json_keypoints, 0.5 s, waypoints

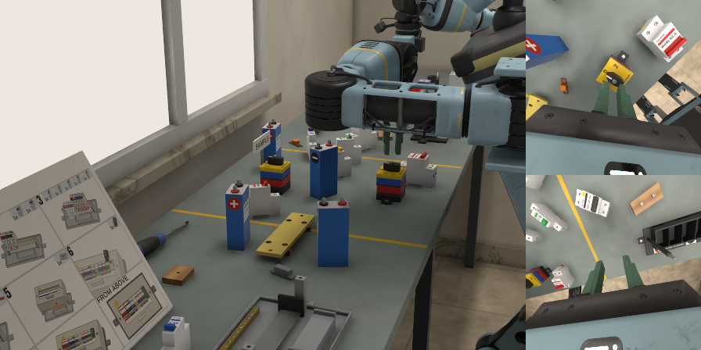R 387 -411 1063, 0 1 -100, -8 -100 -1, 33. L 339 -47 979, 1 0 -100, -93 -36 -1, 15. Base. Camera 23 1484 1470, 36 -87 -34, -93 -38 -2
{"right": {"points": [386.4, -411.4, 1182.6, 389.1, -383.9, 1062.9, 384.8, -437.1, 1062.4]}, "left": {"points": [338.3, -47.0, 1099.1, 323.2, -53.3, 979.0, 355.4, -41.0, 979.2]}, "base": [0.0, 0.0, 0.000]}

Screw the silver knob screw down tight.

{"right": {"points": [387.3, -410.7, 1182.4, 388.9, -383.9, 1062.5, 384.9, -437.2, 1062.4]}, "left": {"points": [344.6, 12.2, 1179.4, 329.4, 6.0, 1059.2, 361.7, 18.3, 1059.5]}, "base": [0.0, -0.1, 0.000]}
